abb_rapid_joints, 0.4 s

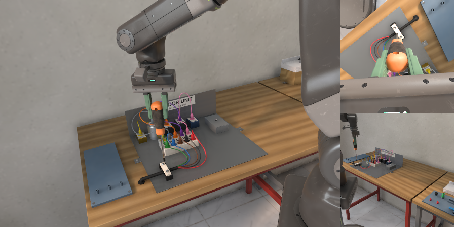R joints -1 26 89 1 65 -107, 512 -52 1005, 0 1 -100, 95 31 0, 31. Torso joints 438. Base. Camera 168 496 1333, 43 -78 -46, -89 -44 -10
MoveAbsJ [-1.4,26.0,89.0,0.5,64.9,-106.7], vmax, fine, tool0;
g_MoveTo 31.0;
Set_torso [437.9];
Set_base [0.0,0.0,0.0];

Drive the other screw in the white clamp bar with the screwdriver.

MoveAbsJ [-2.4,24.8,89.8,0.6,66.0,-150.8], vmax, fine, tool0;
g_MoveTo 21.7;
Set_base [0.2,0.0,0.0];
